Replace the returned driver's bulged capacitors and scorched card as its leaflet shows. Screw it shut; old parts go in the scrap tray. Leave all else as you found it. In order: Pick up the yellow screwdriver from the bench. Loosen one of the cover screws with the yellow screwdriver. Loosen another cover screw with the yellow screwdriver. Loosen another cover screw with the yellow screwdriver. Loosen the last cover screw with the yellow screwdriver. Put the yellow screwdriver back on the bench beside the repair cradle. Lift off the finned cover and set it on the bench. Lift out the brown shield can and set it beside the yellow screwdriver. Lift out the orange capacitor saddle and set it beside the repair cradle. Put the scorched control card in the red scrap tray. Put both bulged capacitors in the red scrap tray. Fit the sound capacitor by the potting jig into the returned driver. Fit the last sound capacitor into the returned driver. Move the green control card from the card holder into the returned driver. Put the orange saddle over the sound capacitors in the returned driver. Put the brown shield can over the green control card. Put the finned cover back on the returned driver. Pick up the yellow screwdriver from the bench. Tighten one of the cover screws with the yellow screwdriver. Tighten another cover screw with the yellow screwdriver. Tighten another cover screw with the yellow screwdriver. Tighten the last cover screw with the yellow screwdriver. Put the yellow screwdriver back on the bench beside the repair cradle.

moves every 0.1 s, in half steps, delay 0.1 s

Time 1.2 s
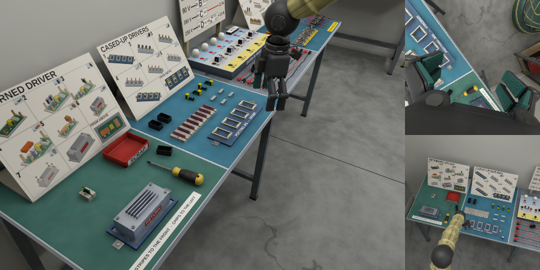C539 R545617447500600501516501401112e629484406

R499480497e493474503
hold
R500500500
hold
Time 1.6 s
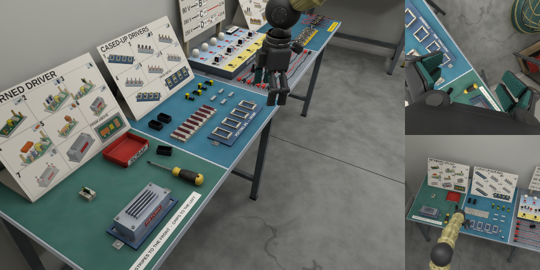C539 R545614446500600501516501401112e628479407

hold
hold
B500500496
B501500487
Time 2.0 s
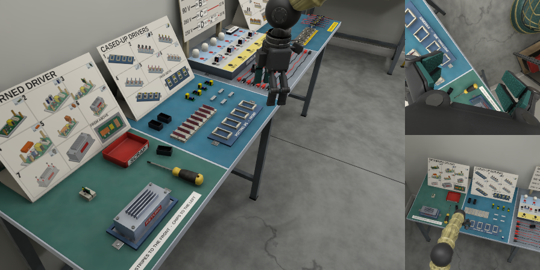C539 R545614447500600501516501401112e628479407

B503500475
R503500502 B505500464
R503500502 B506500454
R503498502 B506500444
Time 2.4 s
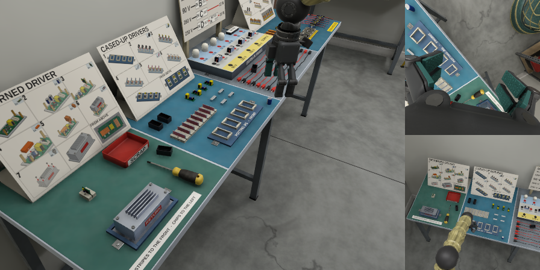C539 R556614461500600501507501400112e634479412

R503498502 B507500435
B508499429
B509499425
R501498498 B509499422
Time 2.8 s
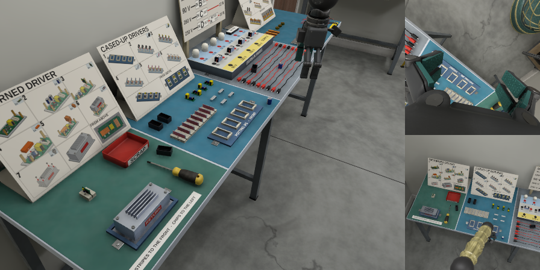C539 R586614490500600501488501401112e652479426

B509499420
B509499422
B509499425
B508499431
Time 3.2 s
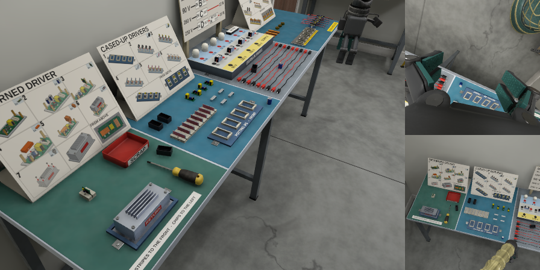C539 R628614515500600501465501406112e677479438

B507499437
R498498499 B506500445
B505500455
R497498498 B504500464
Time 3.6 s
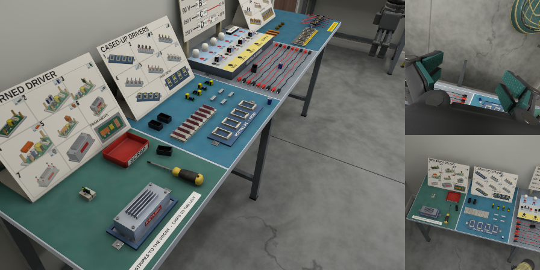C539 R663614528500600500449501414112e699479444

R495498497 B503500475
B501500488
R495498497 B503500497
B510500502
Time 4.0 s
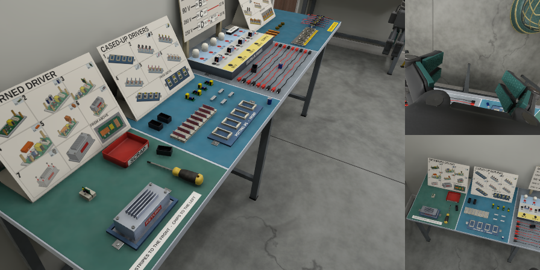C539 R675614531500600500444501417112e708479444

B520500503
B530500505
B538500506
B546500507
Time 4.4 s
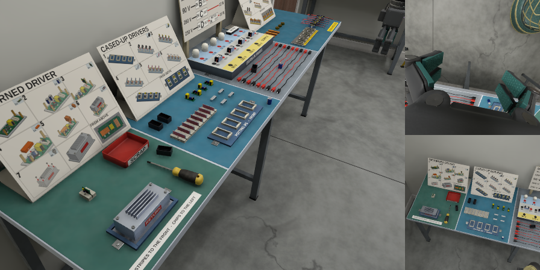C539 R665614536500600501444501417112e701479449

B554500508
B560500508
B564500509
R500500500 B567501510
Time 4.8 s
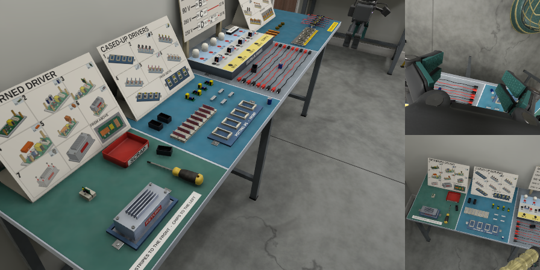C539 R640614548501600501446501416112e680479461

B569501510
B570501508
B570500507
B567500507
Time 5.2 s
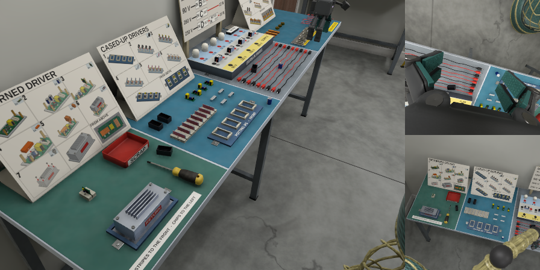C539 R609614563501600501448501414112e651479477

B563500509
B558501509
B552500507
B544500504
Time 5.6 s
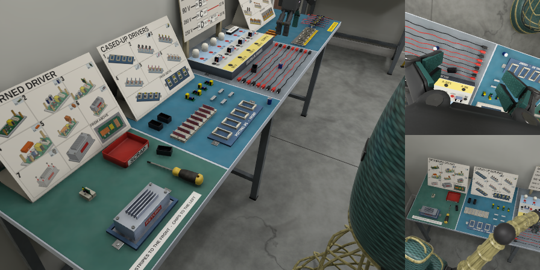C539 R581614575501600501451501413112e624479490

B536500505
B527500504
B517500502
B508500501
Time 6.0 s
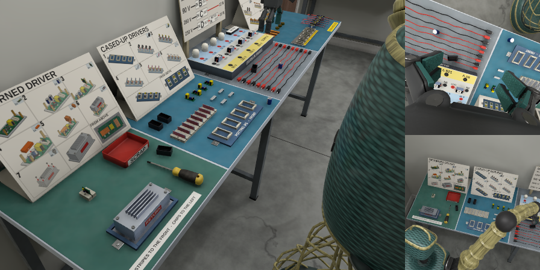C539 R567614582501600500451501413112e609479498

hold
hold
hold
hold
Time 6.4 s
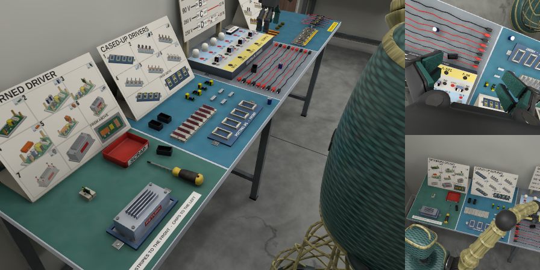C539 R566614582501600501451501413112e606479499

B500500500
R499500497
R494502491498496499500
R486508484498492496500
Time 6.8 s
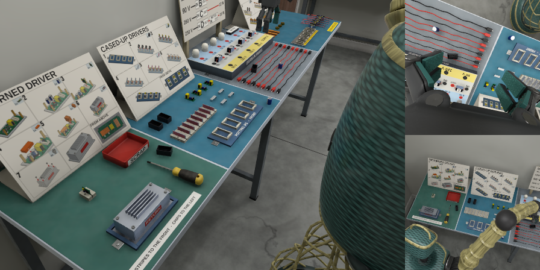C539 R565614582501600500452501412112e606479499

R480514476496488495500e489504503
R472520466495484492500e491508506
R465524457495480492500e486508508
R460526451494476491500e479510508
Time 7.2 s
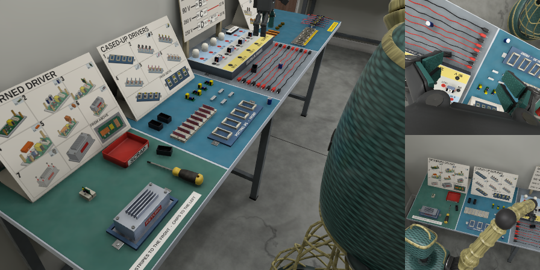C539 R560618576505600498461500408112e604480500

R455530444492470490500e476512509
R451534434490466489500e475516510
R450534429491464488500e474516512
R447536422491460488500e471518513
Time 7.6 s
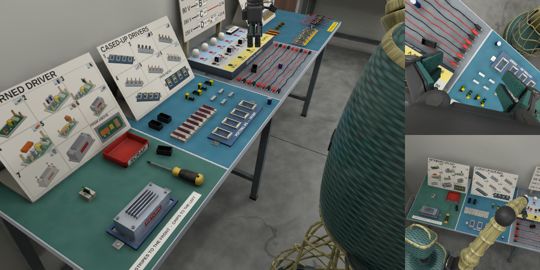C539 R550625563514599494483497402112e599483502

R446538417491456488500e468522513
R443536410492452486500e465524514
R445536407492450486500e465526514
R446532405491448488500e464528516
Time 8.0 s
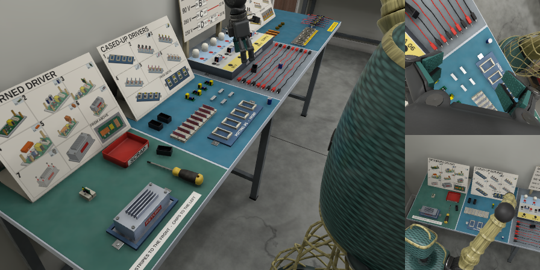C539 R538633545527596496516491402112e592487504

R445532402491446488500e464530516
R444528401495444490500e463530514
R442526400495442492500e463532514
R440520399497442493500e463532514
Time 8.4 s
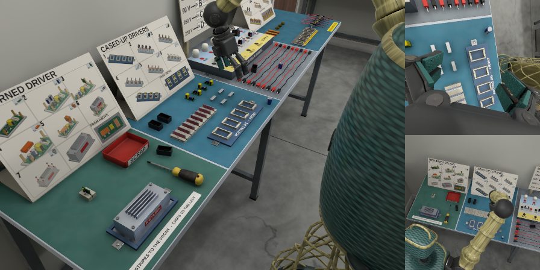C539 R526640524536593505554483417112e583493506

R441516398498440496500e464536516
R449518388493438496500e467540519
R476524372482434491500e470550529
R509528357470428484500e477560540
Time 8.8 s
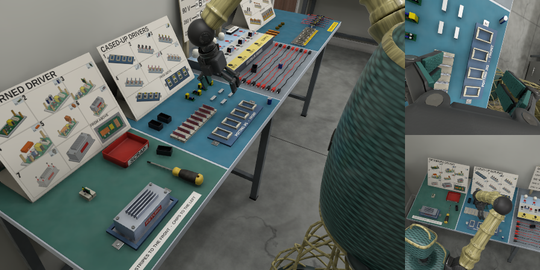C539 R515644501535592518584477450112e574500509

R532522355465424481500e483566546
R538512363462426481500e486568545
R532504376466430486500e485568543
R509502388472438496500e477568533
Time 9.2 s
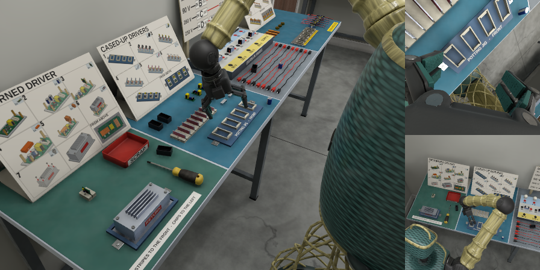C539 R520648471538591516591460509112e569513517

R483500395476448504500e468564520
R471496399480454509500e462562512
R468492404482458510500e463560510
R472488409483462513500e467558508
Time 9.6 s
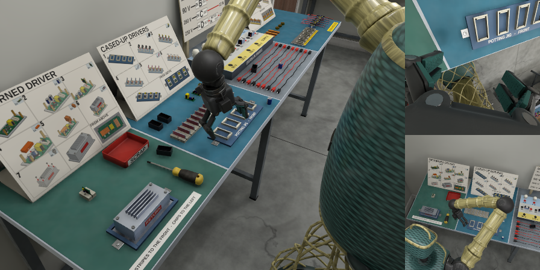C539 R517647449529594516581467549112e562526521

R476488417483466513500e473556509
R478484422484468514500e474554507
R481482429485470512500e477550507
R484480436485474512500e482546506
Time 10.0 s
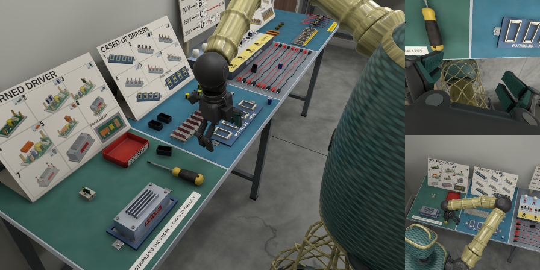C539 R511644431516598511567481571112e555538522

R487480442488478511500e483540504
R487480449488480511500e486538503
R487480457491484511500e488536504
R491482466492486509500e491530504
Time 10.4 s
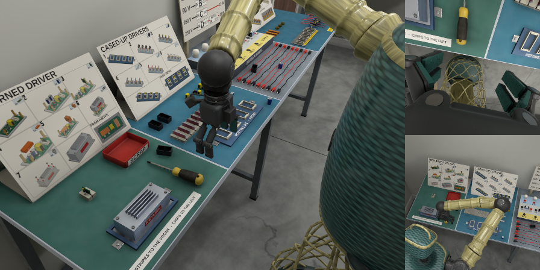C539 R508639419506600505555493583112e551546522

R494486472493488507500e493524503
R495490478494492506500e494518501
R496492483495494504500e498514503
R498494492e499508502
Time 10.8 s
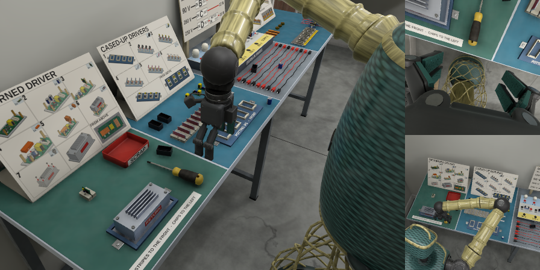C539 R507636414501600501549499587112e549552523

R500498496e498504499
Re498504499
hold
hold
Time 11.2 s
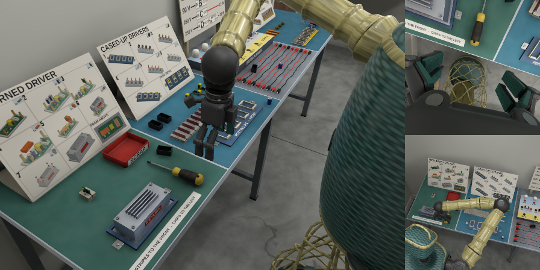C539 R506636413500600500548500588112e549553523

R482528510500500500460
R463556522500500500460
R449576529500500500460e491550506
R446582530499500502462e491556506
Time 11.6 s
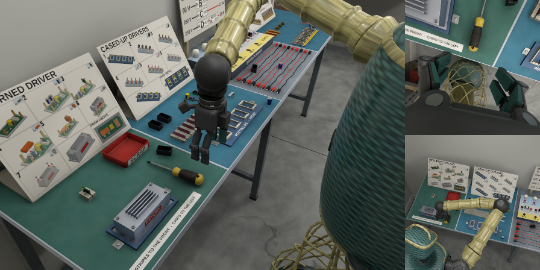C539 R501644416501600500548500588078e548556523

R453576527e492550505
R459564524e491540499
R467552519e492530497
R474538515e496524500
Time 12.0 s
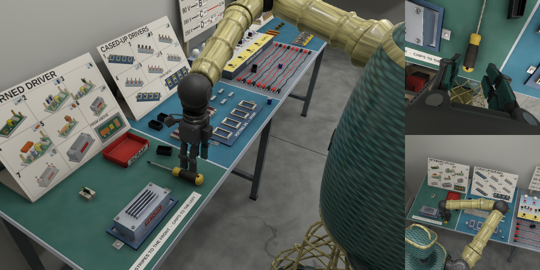C539 R491659421500600499548500588054e546567524

R488520509
R496506502
R500500500502500501500
hold
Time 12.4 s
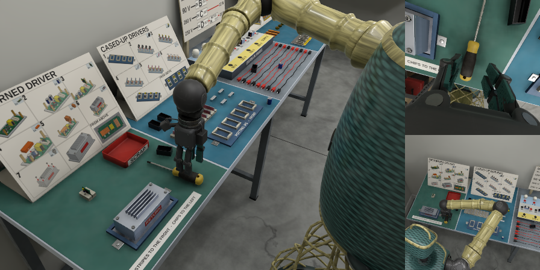C539 R489663423500600500548500588054e546570524

R499504497500500500497
R500526488500496500500
R500548481500492500500e481530488
R498554485e483536489
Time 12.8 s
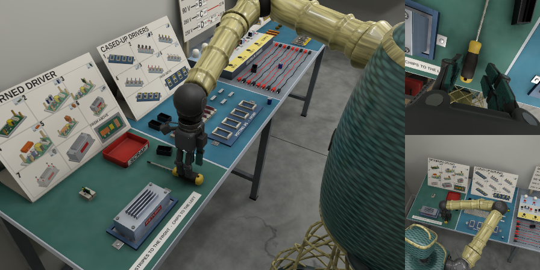C539 R489667421500600500546500589051e544571523

R499548494e490532494
R500528500
hold
R500498500
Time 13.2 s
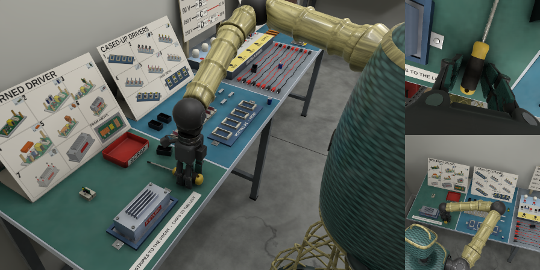C539 R489675420500600500545500589051e542577521

hold
R500500500500498500476
hold
R501498498
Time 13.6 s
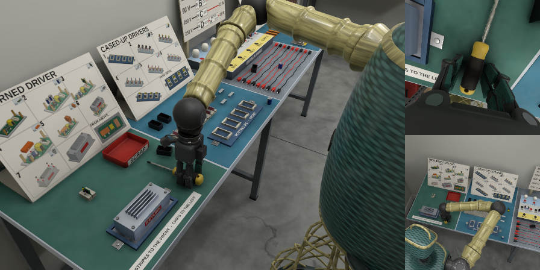C539 R489675420500600500544500590043e542577521

R501498498
hold
R500500500500500500493
R500500500500500500504
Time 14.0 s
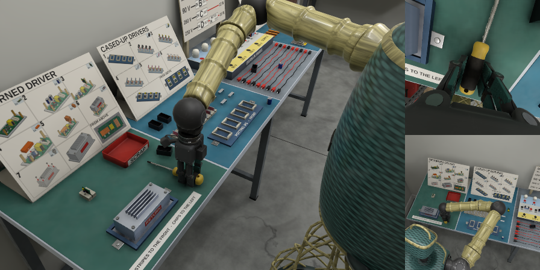C539 R489675420500600500544500590032e542577521

hold
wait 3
R498462499
R496424495502504501500e508456505
R481404486502520501500e499452494
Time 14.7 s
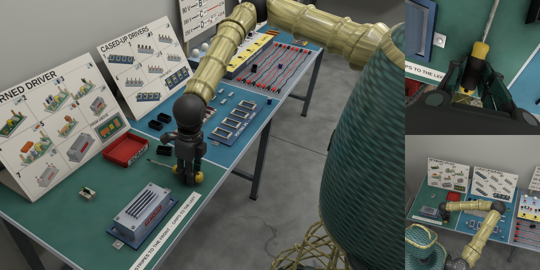C539 R488670420500600500544500590032e542575521

R465414473500538500500e482456477
R440442460498556499500e461466457
R425474451500570500500e447490446
R419490445500576500500e440498437
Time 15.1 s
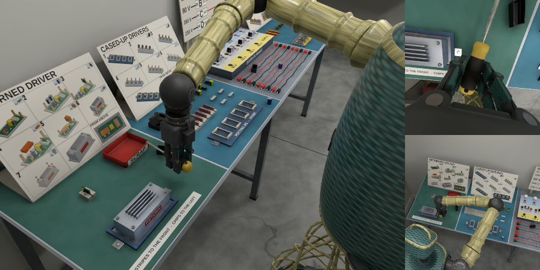C539 R479654414500600500571500570032e539566517

R421492446500576500500e443500436
R421492446500578500500e445498433
R420492448501578503500e450498433
R420492448501576503500e452498433
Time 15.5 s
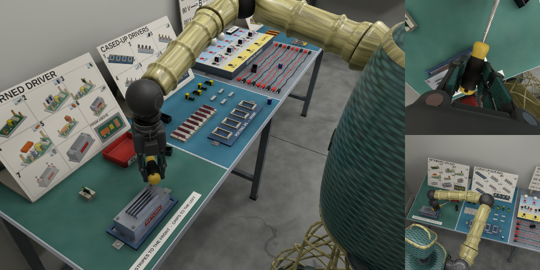C539 R462653402501600500598499520032e526566503

R423492450501574503500e455498432
R432492453499566502500e463498439
R443494460499558502500e468500445
R452494470500546500500e475500454
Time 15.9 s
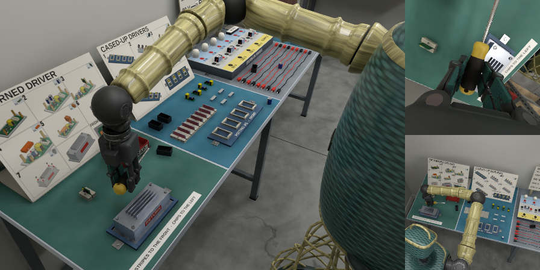C539 R446651392500600500595500468032e516566489

R464496478502532501500e483498466
R481498488501518503500
hold
hold
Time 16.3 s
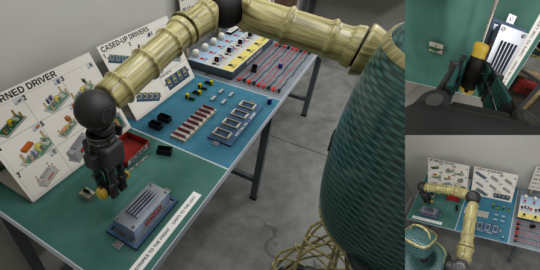C539 R440651388500600500586501449032e512566481

hold
R487484461486500508500
R471466421472500515500e497518498
R464456400463500522500e493532496
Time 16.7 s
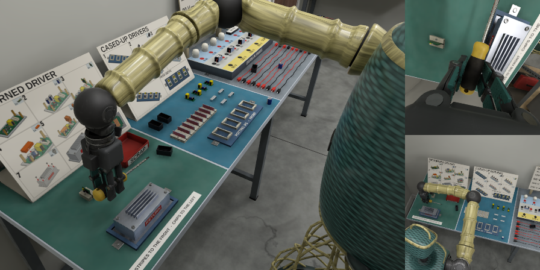C539 R438649382496600493586500449032e512566481

R461454393458500526500e496536500
R462454391455500526500e496544500
R464456395455500526500e493550496
R466466396454500528500e493558493
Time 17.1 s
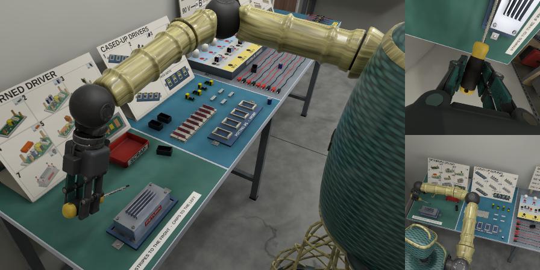C539 R430639360479591465586500449032e511573479

R469482406457500527500e494562494
R482524442470500519500e498566496
R495562478485500509500e504564505
R502570501
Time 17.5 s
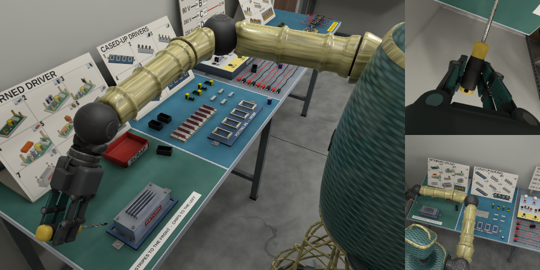C539 R425640344467576444586500450032e509585478

R504556505
R506532506
R506512509
R508494514508500495500
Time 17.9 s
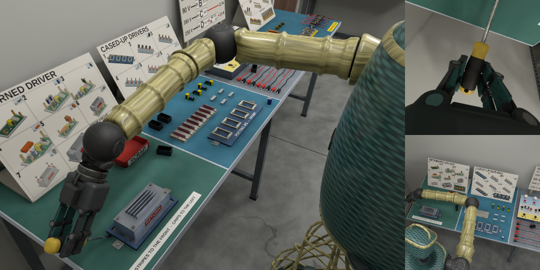C539 R426650345466574443586501449032e510592479

R513482517515500491500e496470495
R513480520522500488500e494458491
R512480522522500488500e493452489
R514482523519500488500
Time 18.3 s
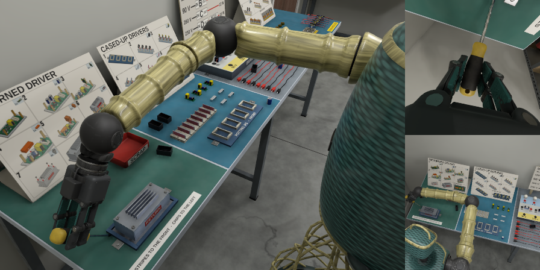C539 R428647348470582451586500449032e510587478

R513482525519500488500
R516486524520498487504
R515488526522500488500
R515490526522500488500
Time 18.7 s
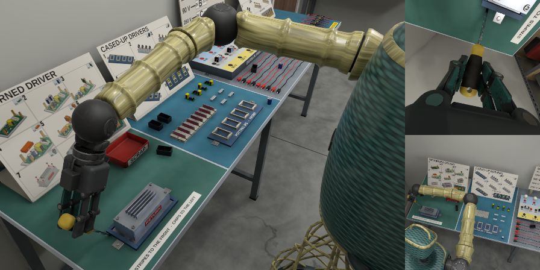C539 R431643354478590463586500450031e509577476

R516492527520500487500e497472486
R516494527520500487500
R516496527519500488500
R516498527522500488500
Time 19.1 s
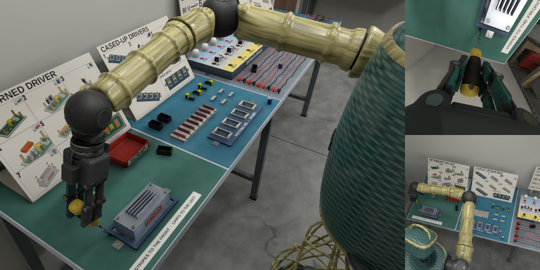C539 R434640359485596476586500449031e508570473

R516500527522500488500
R516502527520500487500e496482481
R516504527520500487500
R516506527520498487500
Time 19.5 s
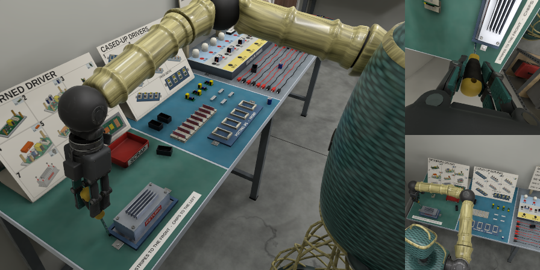C539 R437639365493599489586500449031e508563470

R516508524519498488500
R509510515514500492500
hold
hold
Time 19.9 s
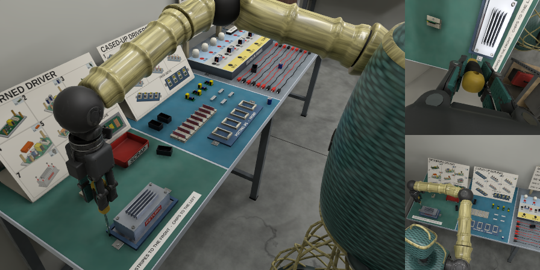C539 R440639369500600500586500449031e508559467

hold
R501476498e503490502
R501442498e507476504
R501418498e509462501
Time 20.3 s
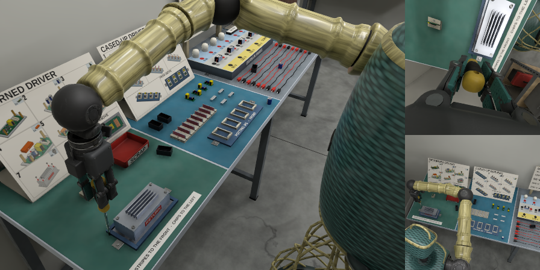C539 R440635369500600501586500449031e508558467

R501422498500506500500e510460499
R499452497500544500500e508464495
R500482496500584500500e508470495
R507498497500600500500e506472494
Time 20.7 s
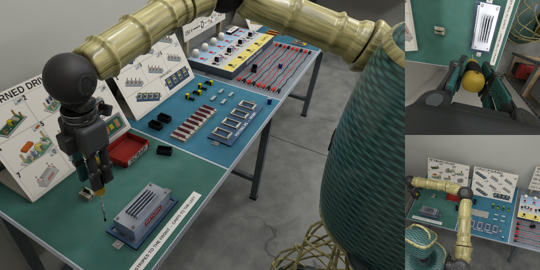C539 R440622369500600501573501431031e510550466

R510500499500600500500
R517500503498600499500e512464500
R523498505498602499500e515466507
R528498508500600500500e516464508
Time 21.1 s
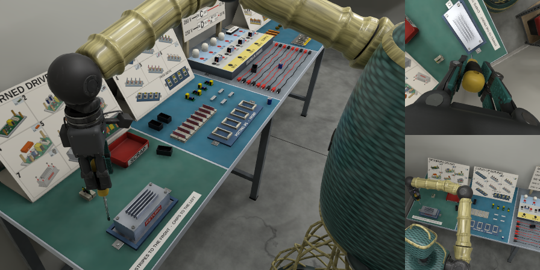C539 R443623369500600500506500400031e511543465

R528498508500602500500e518456504
R529500506498602499500e520454503
R526498507499602497500e520454498
R522498507501602498500e519454493
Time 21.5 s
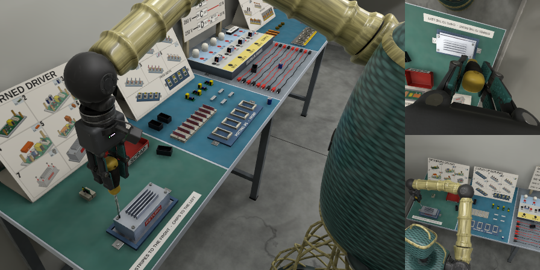C539 R449623371499600500436500423031e515534466

R516498505501604498500e518452486
R508498503500578500500e513464487
R502498501500536500500
hold
